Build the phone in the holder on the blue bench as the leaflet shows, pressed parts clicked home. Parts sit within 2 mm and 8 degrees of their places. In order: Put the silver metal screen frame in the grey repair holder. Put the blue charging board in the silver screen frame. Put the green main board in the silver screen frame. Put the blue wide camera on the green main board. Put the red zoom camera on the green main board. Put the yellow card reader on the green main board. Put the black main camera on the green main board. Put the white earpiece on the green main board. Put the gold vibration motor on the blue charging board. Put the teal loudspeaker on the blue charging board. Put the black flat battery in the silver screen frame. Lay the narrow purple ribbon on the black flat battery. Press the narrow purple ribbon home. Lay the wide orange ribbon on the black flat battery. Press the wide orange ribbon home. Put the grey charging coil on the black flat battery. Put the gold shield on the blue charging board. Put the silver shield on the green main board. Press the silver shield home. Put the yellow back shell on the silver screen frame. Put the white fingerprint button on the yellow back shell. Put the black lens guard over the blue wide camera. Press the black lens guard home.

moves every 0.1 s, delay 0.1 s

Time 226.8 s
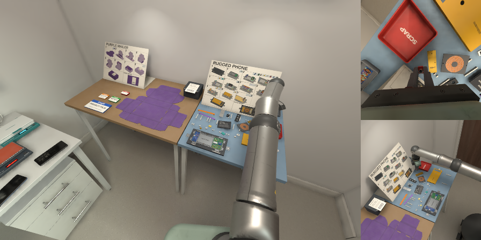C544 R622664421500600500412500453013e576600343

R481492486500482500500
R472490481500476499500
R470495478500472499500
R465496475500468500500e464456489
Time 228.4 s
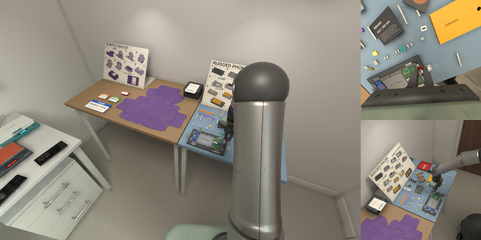C544 R560661375500600501580501440013e539539312

R479508485499480500500
R488505491500489500500
hold
hold
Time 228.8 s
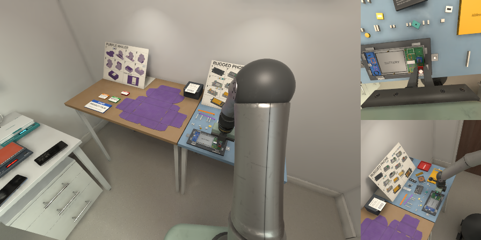C544 R553664370500600501592500461013e538538310

hold
R500502501
R499504501499500500500
R499506501
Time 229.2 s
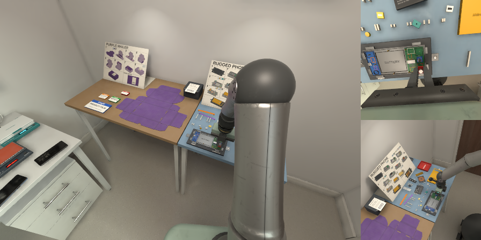C544 R553664370500600501592500461013e538538311

R500507500
R501506500
R500505500
R500505500
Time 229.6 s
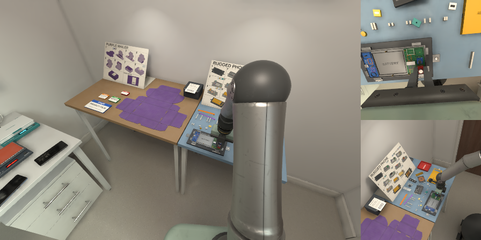C544 R553667370500600500592500461013e538540313

R500507500
R500510500
R500512500
R500512500
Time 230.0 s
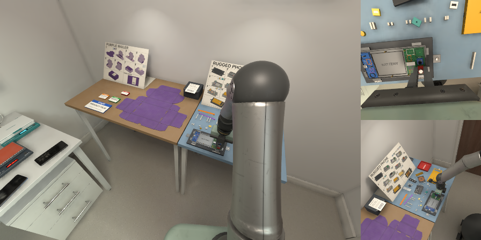C544 R553668370500600500592500461013e538540314

hold
R500506500
R500502500
R500500500
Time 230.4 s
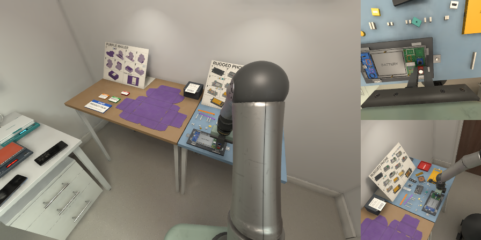C544 R553668370500600500592500461013e538540313

R500499500
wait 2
R500500500
R500501500500500500510
R500501500500500500506
hold
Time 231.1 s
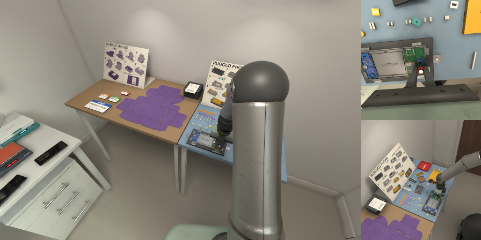C544 R553668370500600500592500461019e538540313

hold
R499500500
R499497500
R500492499
R501488499
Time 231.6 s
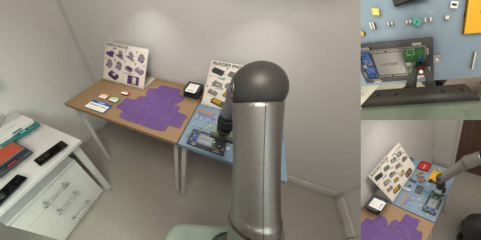C544 R552667370500600500592500461019e538540313

R499487504500497500497
R495489522500479500497
R493492540500461500500
R492495546500455500500
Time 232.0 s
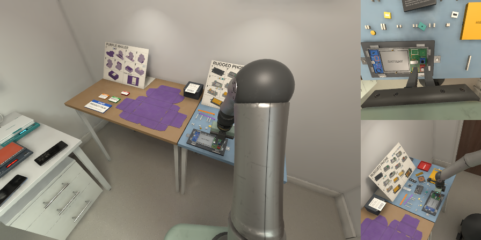C544 R551662374500600500597500474016e539539312

R491498546500455500500
R492500544500458500500
R493501541500460500500
R493501537501463500500e506522520
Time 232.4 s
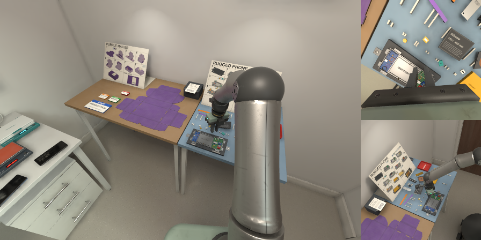C544 R547661396500600499588500548016e545550325

R493502533501467500500e504522519
R495503529500472500500e505521517
R496504523500477500500e505519514
R497503513501487501500e502510507
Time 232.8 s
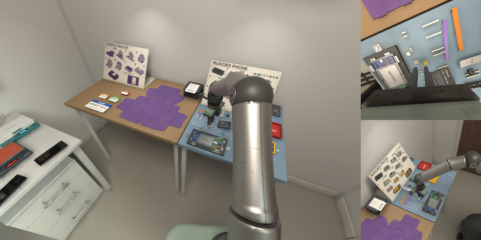C544 R545661409500600499559500581016e546558331

Re500503502
hold
hold
R505510497500501499500
